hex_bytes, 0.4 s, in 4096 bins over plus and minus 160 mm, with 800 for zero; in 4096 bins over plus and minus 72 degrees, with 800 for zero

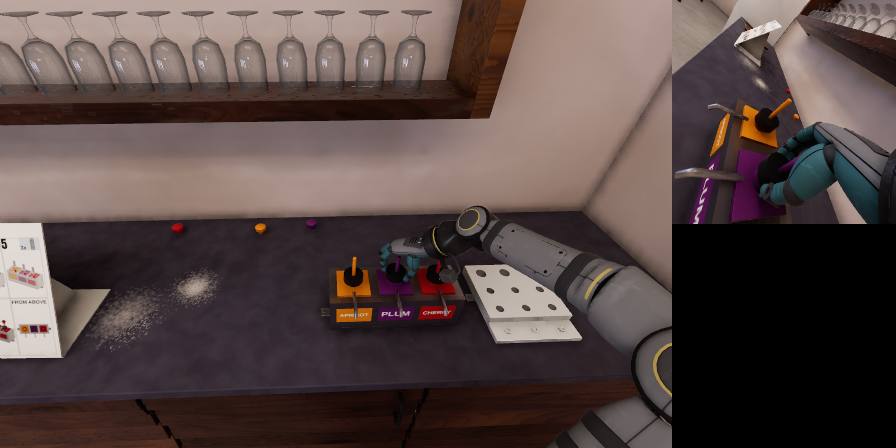R 131 514 471, -12 99 6, -84 -14 53, 38, tips 13 13 104, 17 63 105, 4 64 105. Base. Camera 662, 0 63 78, 100 0 0

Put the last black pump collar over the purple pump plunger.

7F28158037F2771BD2B64800800800800800800800800800800800800
